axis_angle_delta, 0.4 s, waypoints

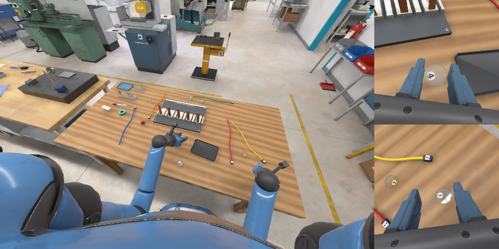R 368 -357 108, 46 -43 -78, -68 -74 0, 52. L 536 96 89, 64 -40 -66, -54 -84 -1, 39. Base. Head 8 52. Camera 105 10 766, 62 8 -78, 14 -99 0

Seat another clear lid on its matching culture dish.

right position: 0.0 0.0 0.0
left position: -1.6 -15.7 -0.1; rotation: -0.03 0.02 -1.00 18.0; gripper: 3.5
base: 0.0 0.0 0.0
